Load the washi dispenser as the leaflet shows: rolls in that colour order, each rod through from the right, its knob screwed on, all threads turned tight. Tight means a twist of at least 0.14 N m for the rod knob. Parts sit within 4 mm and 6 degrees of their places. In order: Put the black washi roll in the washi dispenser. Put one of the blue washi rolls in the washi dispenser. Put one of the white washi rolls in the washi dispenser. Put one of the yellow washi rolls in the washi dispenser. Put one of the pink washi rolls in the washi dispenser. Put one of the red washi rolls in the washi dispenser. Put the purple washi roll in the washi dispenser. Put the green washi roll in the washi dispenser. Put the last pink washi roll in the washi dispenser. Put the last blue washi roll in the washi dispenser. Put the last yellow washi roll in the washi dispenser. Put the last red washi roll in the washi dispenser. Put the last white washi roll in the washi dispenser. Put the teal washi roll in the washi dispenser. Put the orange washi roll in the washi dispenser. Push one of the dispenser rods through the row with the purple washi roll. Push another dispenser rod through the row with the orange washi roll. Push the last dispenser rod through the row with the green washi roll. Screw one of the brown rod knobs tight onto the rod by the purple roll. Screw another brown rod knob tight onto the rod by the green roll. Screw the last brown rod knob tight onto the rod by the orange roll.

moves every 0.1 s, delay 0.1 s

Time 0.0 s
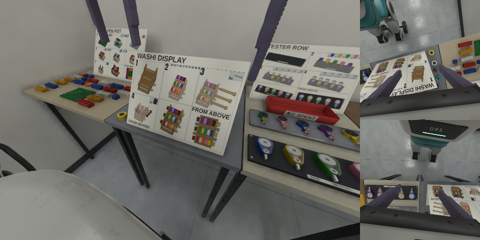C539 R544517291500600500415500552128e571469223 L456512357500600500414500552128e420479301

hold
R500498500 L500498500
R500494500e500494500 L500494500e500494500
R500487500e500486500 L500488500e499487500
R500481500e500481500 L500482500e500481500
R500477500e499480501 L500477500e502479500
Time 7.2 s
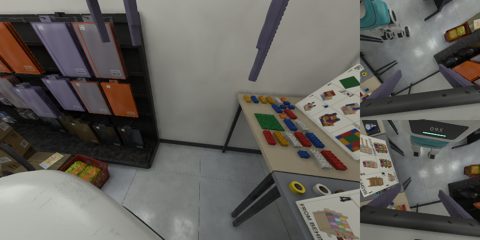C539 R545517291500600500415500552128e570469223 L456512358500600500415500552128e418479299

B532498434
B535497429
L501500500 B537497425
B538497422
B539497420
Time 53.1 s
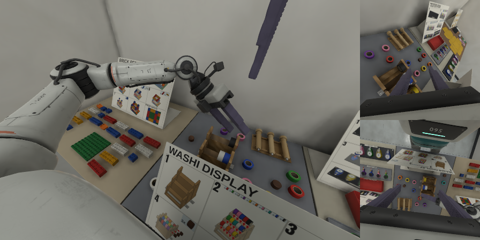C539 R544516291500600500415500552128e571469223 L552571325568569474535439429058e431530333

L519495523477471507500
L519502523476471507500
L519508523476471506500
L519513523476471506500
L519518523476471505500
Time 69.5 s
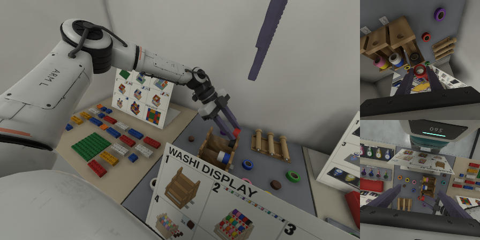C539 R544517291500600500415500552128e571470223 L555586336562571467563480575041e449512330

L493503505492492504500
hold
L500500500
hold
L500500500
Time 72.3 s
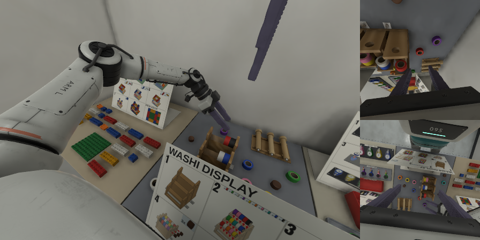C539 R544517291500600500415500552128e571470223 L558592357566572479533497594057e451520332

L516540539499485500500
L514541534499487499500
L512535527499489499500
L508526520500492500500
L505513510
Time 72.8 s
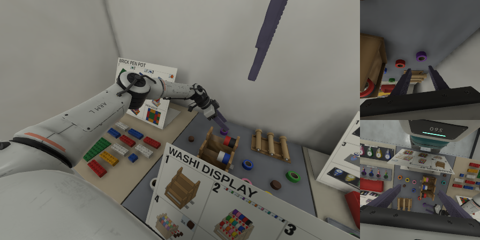C539 R544517291500600500415500552128e571470223 L566611375570571492510501599057e466538332

L502505503
hold
L500500500500499500500
hold
hold
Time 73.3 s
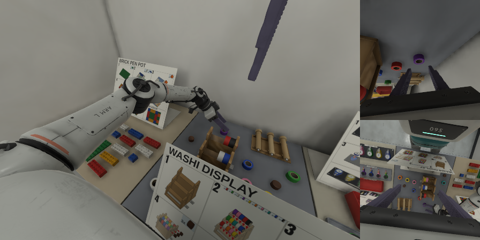C539 R544517291500600500415500552128e571470223 L566614377570571494508500600057e469541331

L500514500500500499500
L501526500
L501527500
L501519501501500500500
L500511500
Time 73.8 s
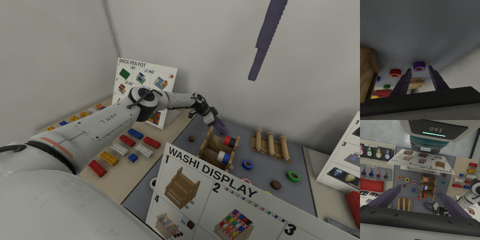C539 R544517291500600500415500552128e571470223 L566623377571571494508500600057e471548330

hold
hold
L500500500500500500480
L500500500
hold
hold
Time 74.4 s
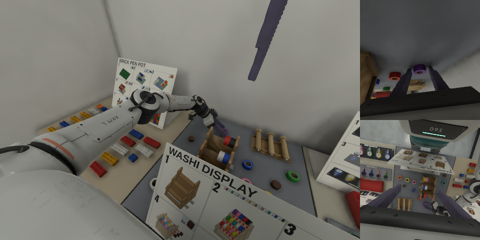C539 R544517291500600500415500552128e571470223 L567625377571571495508500600047e472550329

hold
hold
L499486499501502500500
L499473498504505499500
L497471494512513498500
L494477489519523497500
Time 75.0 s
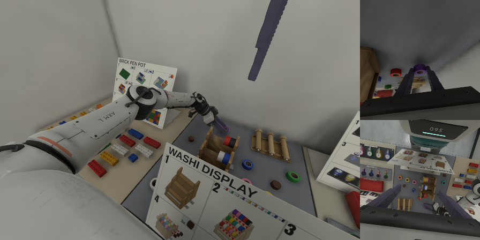C539 R544517291500600500415500552128e571470223 L566619377571570494511497599042e469545330

L493482488523527496500
L493485487523528496500
L494487486523528496500
L493488487524528496500
L493488487524527496500
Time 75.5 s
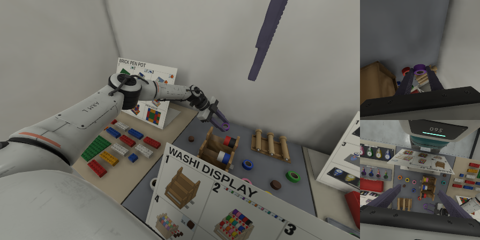C539 R544517291500600500415500552128e571470223 L563609370572569489553457573042e459539333

L493488487524527496500
L493489487524528496500
L493489487523528495500
L493489486523527494500
L493490487524527494500e486496500
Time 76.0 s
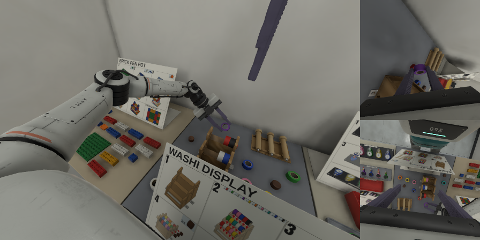C539 R544517291500600500415500552128e571470223 L559603363570569483571431512042e451537334

L493490487524527493500e489498501
L494489487523528493500e490499500
L493491487523528493500
L493491487523527493500
L492492487523527492500
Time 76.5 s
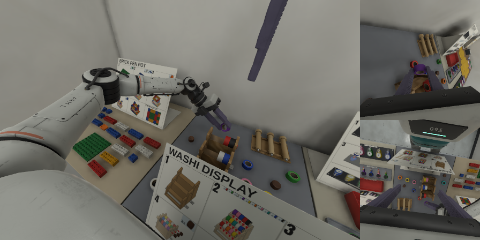C539 R544517291500600500415500552128e571470223 L555597356569569478550432446042e444536335

L493491487523528492500
L493491487523528492500
L493492486523527492500
L493492487522527491500
L493492487522528491500
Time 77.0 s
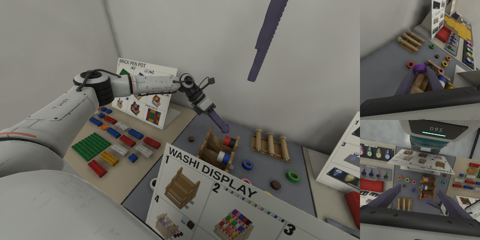C539 R544517291500600500415500552128e571470223 L551593349567569473502462408042e438537334

L492492487522528492500
L493493488521526492500
L495494490517521493500
L496496493513516495500
L498498496507509497500
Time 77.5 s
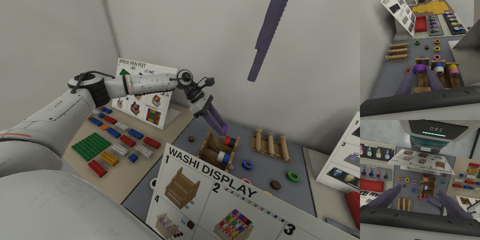C539 R544517291500600500415500552128e571470223 L547589342564570469454503411042e435539334

hold
hold
L500500500
hold
L500500500500500501500
L501501500500500502500
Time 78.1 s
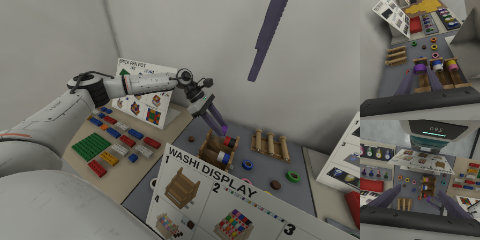C539 R544517291500600500415500552128e571470223 L547588341563570468447509416042e434539334

L501509500e503498501
L501518500
L500522500
L500522500501499500500
L500519500
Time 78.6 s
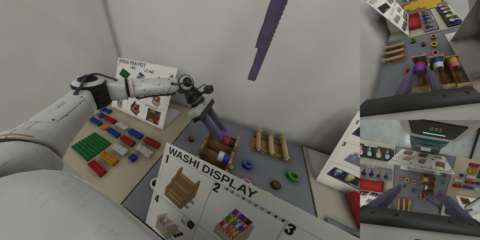C539 R544517291500600500415500552128e571470223 L547595341562571468447508416042e436540334

L500513500500500500510
L499508500500500500508
L500502500500500500500
hold
hold
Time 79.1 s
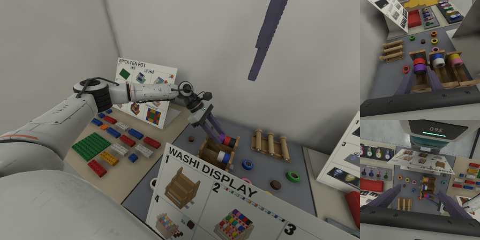C539 R544517291500600500415500552128e571470223 L547600341562571468447509415050e436543334

hold
L500500500501500501500
L500501499503500507500
L501502499507499514500
L502503499511499521500
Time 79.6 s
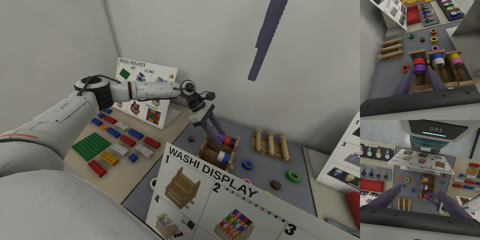C539 R544517291500600500415500552128e571470223 L547601341557577471447508416050e438541334

L501503499514498527500
L500502501516498530500
L500501501516498529500
L500500501513498523500e552476484
L499500501509498517489
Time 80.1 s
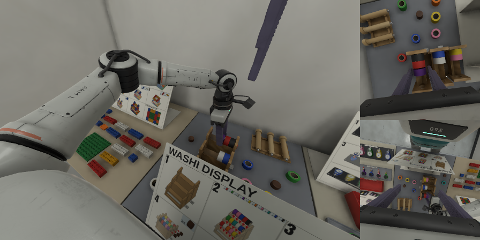C539 R544517291500600500415500552128e571470223 L547602341513599496447504416050e462524331

L499499500505499509500
hold
hold
L499501501
L492500505
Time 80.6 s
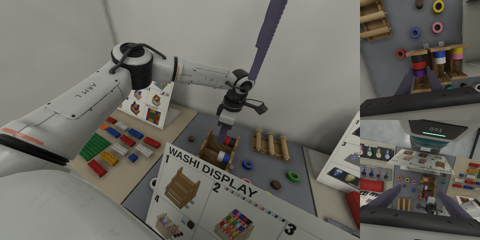C539 R544517291500600500415500552128e571470223 L547602341502600503447504415042e473520327

L485500509
L481500511
L482500510500500500508
L489500507
hold
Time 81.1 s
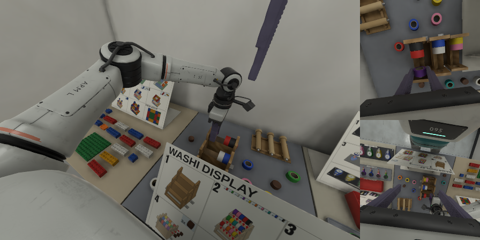C539 R544517291500600500415500552128e571470223 L539601346502600503447504415042e466520330

hold
hold
L501500499
L502500498500500500489
L502500499
hold
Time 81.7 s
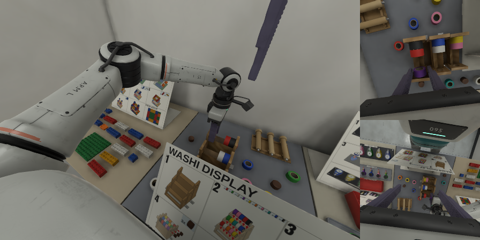C539 R544517291500600500415500552128e571470223 L539602346502600503447504415050e466520330

hold
hold
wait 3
L499500501500500500510
L499500501500500500508
L499500500
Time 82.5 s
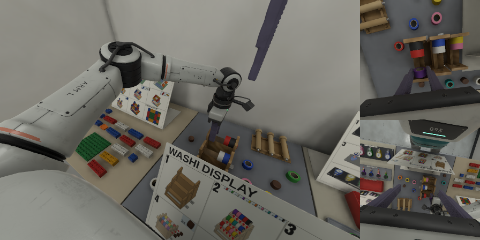C539 R544517291500600500415500552128e571470223 L539602346502600503447504415042e466520330

hold
hold
hold
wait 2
R509511503503498500460 L499486500
R520524506506496499460 L496472501
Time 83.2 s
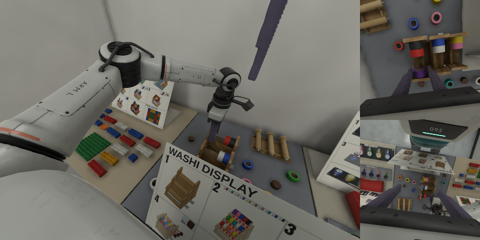C539 R545517291500600501414500552128e571470223 L539601346502600503447504415050e465520330

R530536507508495499460 L483467505
R536544509510494498460e543514484 L467469511
R537547510512493498466e544518483 L452473517
R536547511512492498500e538519482 L445485517
R538548511512492497500e534520483 L444496519
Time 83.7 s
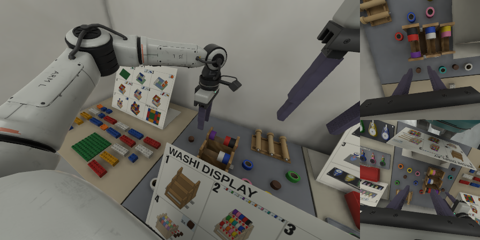C539 R565542296502598521408493539058e594478213 L520585353502600504447504415050e446513330

R539548511512493497500e532522484 L444505519
R538548511511493497500e532528485 L444514518
R537547510511493497500e534535487 L448518518
R537547510511494497500e536542487 L458517515
R538548510511494497500e534549487 L470513510
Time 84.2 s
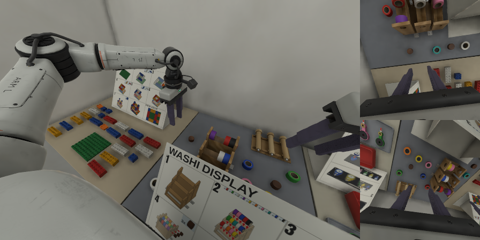C539 R584566301503592540404492526058e608490207 L494591362503600503447504415050e426517329

R538548510511494496500e528549486 L484507505
R537548510511494496500e523549485 L495503501500500501500
R537548510511494496500e518544484
R538548510512494495500e513542486
R537548510512495495500e509539489
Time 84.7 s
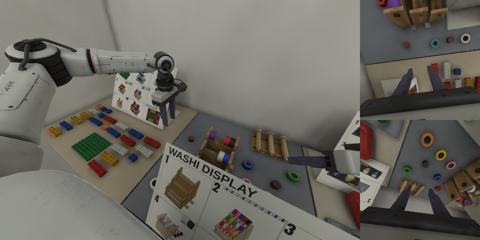C539 R603593307503582558401494512058e623516199 L488594364502600503447504415050e420519328

R536546509511495496500e506534492
R530538507508496496500
R523528506506497497500
R513515504504499498500
hold
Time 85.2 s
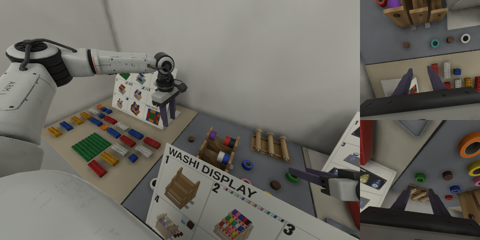C539 R619614310502571570400500503058e626532196 L488594364502600503447504415050e420519328

hold
hold
hold
hold
R500514500
R499526501
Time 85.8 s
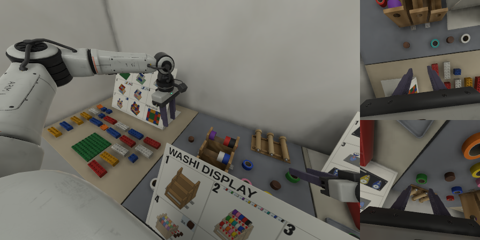C539 R619614311503571571400500504058e626534196 L488594364502600503447504415050e420519328

R500527501
R500520500
R500511500
hold
hold
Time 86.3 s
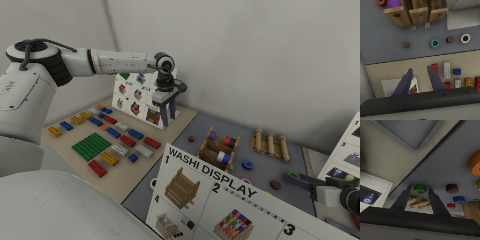C539 R619625311503571571400500504058e626540199 L488594364502600503447504415050e420519328

R500500499500500500480
hold
hold
hold
hold
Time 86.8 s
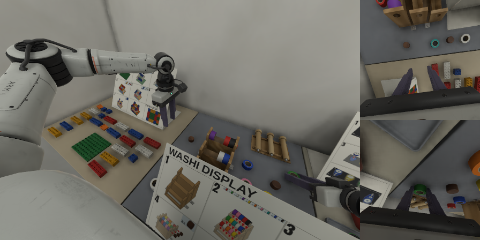C539 R619625311503571571400500504042e626540198 L488594364502600503447504415050e420519328

hold
R498486501500501502496
R494471502499502504500
R482462504496507511500
R469459506494513519500
R460458508493517524500e497478512
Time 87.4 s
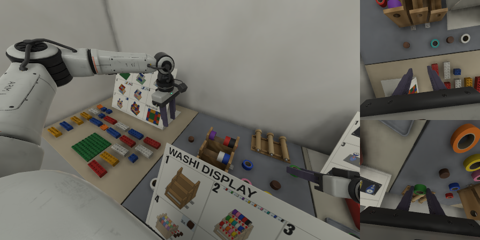C539 R614613312500573568402488512042e626534198 L488594364502600503447504415050e420519328

R455458510492519527500
R453459511491520528500
R452462510491520529500
R451469510490521529500
R450476511489521529500e491486526
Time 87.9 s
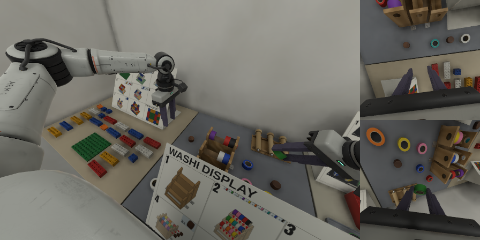C539 R589590317484579559431448551042e624524206 L488594364502600503447504415050e420519328

R450483511488522528500
R451489511486522527500
R451496511485522527500
R451502511485522527500
R451508511485522526500e487502529
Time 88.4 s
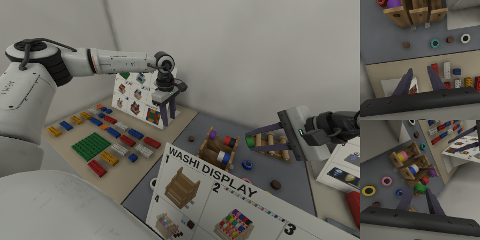C539 R561584324465580549490445583042e618518222 L488593364502600503447504415050e420519328

R451512510484522525500
R451515510483521525500
R454517510483520524500
R462515509486517520500
R472511506490513515500
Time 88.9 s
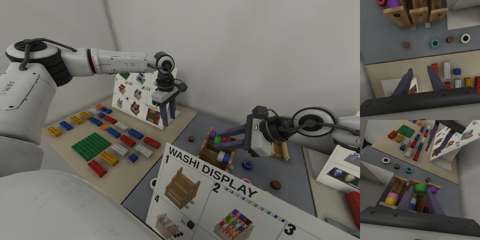C539 R535592329447574542544481588042e610522238 L488594364502600503447504415050e420519328

R486505503495507508500
hold
R500500500
hold
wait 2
R499502499
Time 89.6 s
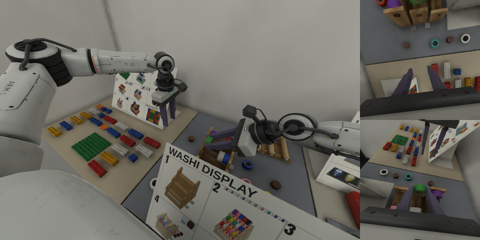C539 R530593331443571543553492584042e608525242 L488594364502600503447504415050e420519328

R499510499
R499519500
R499523501
R499522501501500500500
R500518501
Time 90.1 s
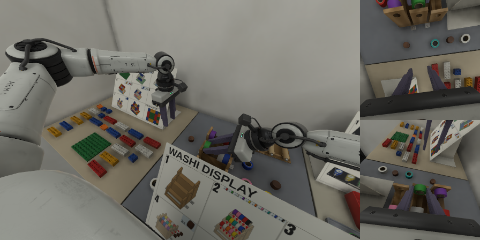C539 R529602331443571543553491585042e608529243 L488594364502600503447504415050e420519328

R500513501500500500510e498505503
R500507500500500500509
hold
R500500500
hold
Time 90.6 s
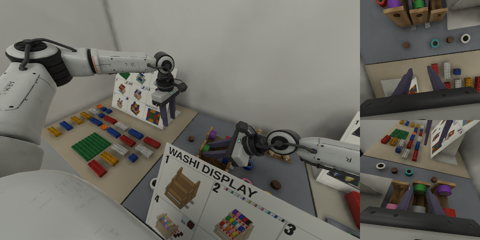C539 R529606331443570543553491584047e607532245 L488594364502600503447504415050e420519328

hold
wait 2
R502487497
R506473493500500500508
R515465487499502500500
R524466480498504501500
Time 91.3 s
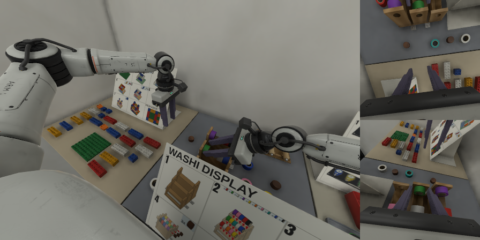C539 R530601330443570543553491584051e609528242 L488594364502600503447504415050e420519328

R536476473498507502500
R543490468497509502500
R544511468497509502500e520501456
R541530470497509502500
R536541473497508502500 L500500501
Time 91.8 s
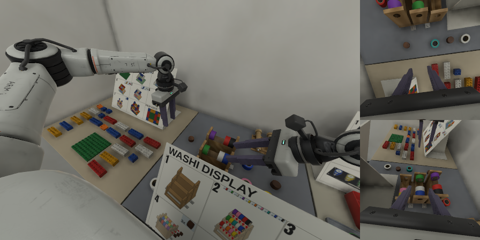C539 R549592315448570548564495577059e620522220 L488594364502600503447504415050e420519328

R531544477498506502500
R524538482498505501500
R518529487498504500500
R509515493499502500500
R503505498
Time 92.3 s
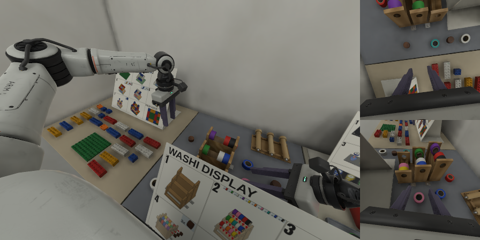C539 R565613303452571551573500568059e625533206 L488594364502600503447504415050e420519328

hold
hold
R500514500
R501528500
R501528501
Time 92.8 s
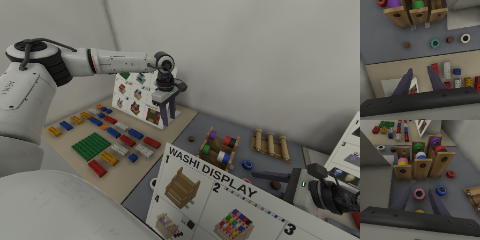C539 R565618303452571551573500568059e625534207 L488594364502600503447504415050e420519328

R500520501
R500511500
hold
hold
R500499500500501500480
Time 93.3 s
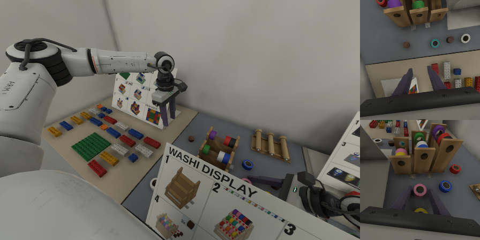C539 R565625303452571551573500568059e624540209 L488594364502600503447504415050e420519328

R500500500
hold
hold
hold
hold
R499485501499501501496e500488499 Le500500500
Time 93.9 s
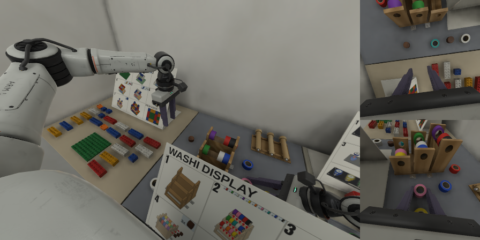C539 R566625303452571552574500568042e624539209 L488594364502600503447504415050e420519328

R498469503497504503500e500478498
R495461509490513509500e498472504
R491460515483521516500e494470513
R490461519480525519500
R490463519480526520500
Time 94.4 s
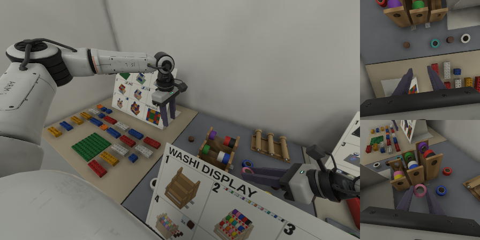C539 R563607308451571550585525547042e623528211 L488594364502600503447504415050e420519328

R489465519480527520500
R489467519480527520500
R489471519479527520500
R489476519479527519500
R490481519479527519500
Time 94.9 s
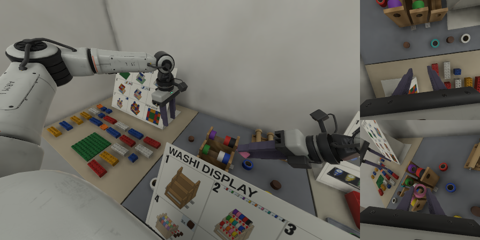C539 R557590318449572548576564485042e617514220 L488593364502600503447504415050e420519328

R490485519479527519500
R490490519479527519500
R490493519479527518500
R489496519479527518500
R489499519479527518500
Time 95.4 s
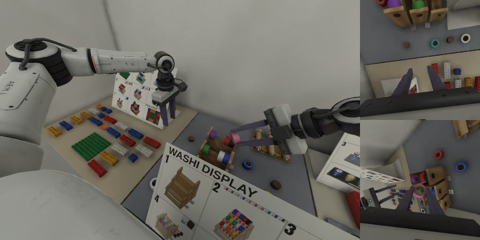C539 R551583329447572545528565429042e609506231 L488593364502600503447504415050e420519328

R490502519478527518500
R490505519478527518500
R489507519478527518500
R490507518479526517500
R492506515483522514500e491508515
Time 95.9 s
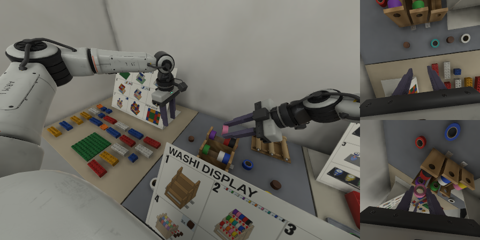C539 R546585340444571543467529410042e599505243 L488593364502600503447504415050e420519328

R494505511488516511500e498511509
R497503506493509506500e500508505
Re500503501
hold
hold
